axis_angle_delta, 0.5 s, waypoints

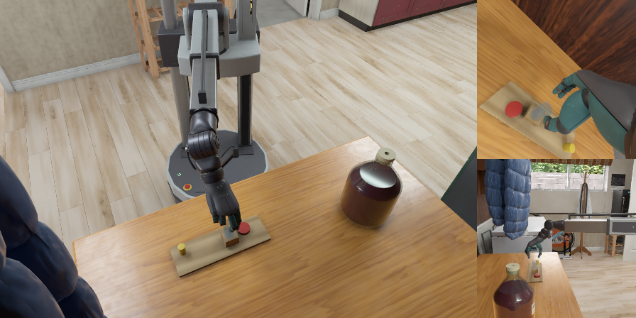R 857 57 894, -1 0 -100, 91 41 -1, 50, tips 15 15 122, 24 80 123, 7 80 122, -9 31 78, -18 32 70. Camera 1407 59 1694, -70 3 -71, 5 100 -1

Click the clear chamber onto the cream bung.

position: -0.1 -0.1 -4.0; gripper: 4.0; thumb: 0.0 0.4 0.0; index: 0.0 -0.7 0.0; middle: 0.0 -0.6 0.0; ring: 0.0 0.0 -0.1; little: 0.1 0.0 0.0
